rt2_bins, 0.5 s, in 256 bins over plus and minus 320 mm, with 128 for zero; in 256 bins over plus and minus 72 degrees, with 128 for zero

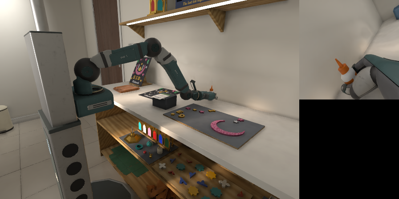R 804 -239 52, 92 30 -25, 29 -96 -5, 7, tips 14 34 123, 20 55 124, 4 55 124. Base. Camera -206 -765 379, 61 72 -32, 76 -65 -2

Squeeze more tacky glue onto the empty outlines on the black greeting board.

0 128 128 122 127 127 128 255 128 128 128 128 128 128 128 128 128 128 128 128
